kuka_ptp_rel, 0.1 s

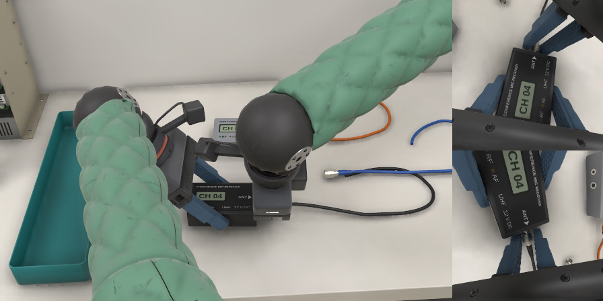R joints 102 1 -107 81 85 -89 38, 817 193 24, 26 -28 -92, 61 -69 38, 19. L joints 94 37 -104 68 136 -95 69, 873 237 19, -51 -44 -74, -65 76 0, 65. Torso joints 491. Camera 470 629 598, 53 -54 -65, -73 -68 -3

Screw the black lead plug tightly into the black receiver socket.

R: PTP_REL {A1 0.55, A2 -1.24, A3 -1.43, A4 0.04, A5 -1.66, A6 -1.43, A7 1.04}
L: GRIP(56.0)
